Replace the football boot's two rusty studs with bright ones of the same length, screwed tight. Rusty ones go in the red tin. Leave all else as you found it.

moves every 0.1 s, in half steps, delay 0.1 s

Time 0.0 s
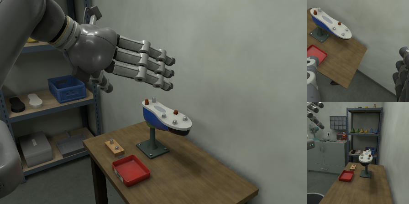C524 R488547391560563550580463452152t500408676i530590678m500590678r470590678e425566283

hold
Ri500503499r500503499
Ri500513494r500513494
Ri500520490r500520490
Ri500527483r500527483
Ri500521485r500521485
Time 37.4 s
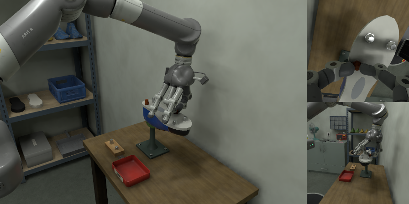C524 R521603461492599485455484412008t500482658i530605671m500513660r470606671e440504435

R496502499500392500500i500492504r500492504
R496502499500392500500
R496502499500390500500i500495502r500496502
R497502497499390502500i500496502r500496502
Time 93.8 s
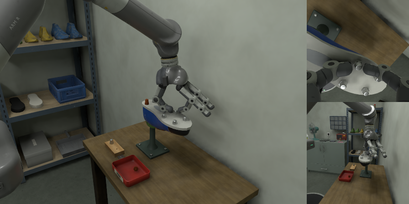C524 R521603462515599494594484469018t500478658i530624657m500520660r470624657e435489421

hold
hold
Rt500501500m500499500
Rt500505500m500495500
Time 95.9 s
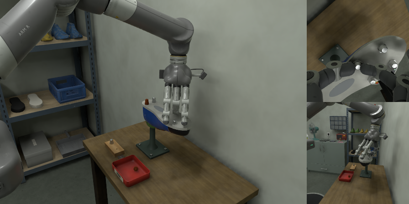C524 R521603462495599485469484406008t500483658i530600674m500514661r470602674e438505437

R499504496500610500500i500497501r500500499
R499504496498610501500i500496501r500496502
R499504498498608501500r500494503
R497504497500602500500e498506508
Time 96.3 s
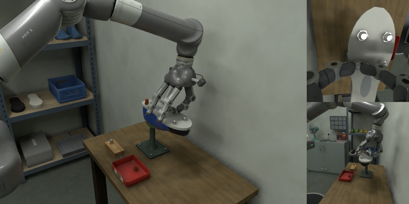C524 R521603462486599492414484451008t500483658i530596675m500514661r470600674e440509439

R497504497500564500500
hold
hold
hold
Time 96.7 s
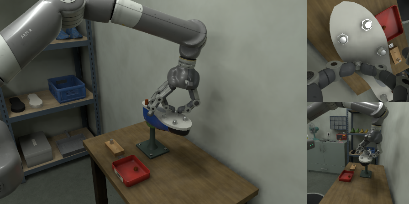C524 R521603462484599500401484497008t500483658i530594676m500514661r470595676e439510440

R497504497499500502500t500510494m500484491
Rt500500499m500499500
Rt500498500m500501500
R497504497500492500500t500497500m500503500
R498502499500456500500t500496500m500505500
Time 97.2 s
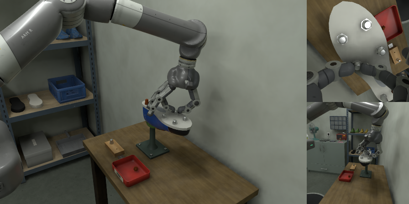C524 R521603462484599499401484498009t500481658i530594676m500514661r470595676e439510440

R500500500500418500500t500495500i500509496m500506500r500508496
R500498500500400500500i500519490m500504500r500517491
R500498500500398500500t500499500i500517490r500519489
R499498502500398500500t500501500i500518488r500515490
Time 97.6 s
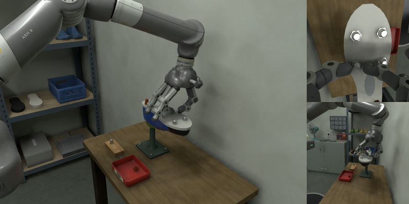C524 R521603461486599491416484448020t500477658i530603672m500520661r470604672e440508438

R499500502500398500500i500514490r500510492
R498500499500398500500r500508493
R498498499500398500500i500505496r500507494
R498498499500398500500
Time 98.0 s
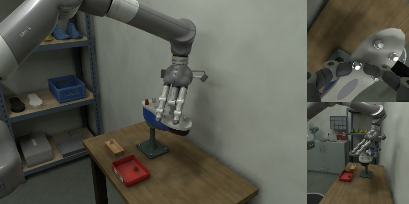C524 R521603461496599484478483404019t500477658i530622659m500520661r470620661e437503435

R500500500500400500500
R500500500500400500500
R501500498500400500500
R498498499502398501500
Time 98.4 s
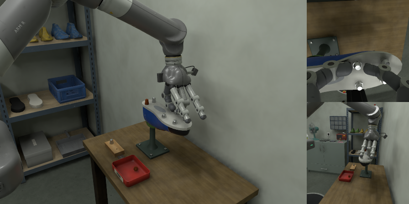C524 R521603461510599487560483422019t500478658i530624658m500520661r470625657e435494427

R498498499502398501500
R501500498500400500500
R501500498500408500500
R500500500502442501500
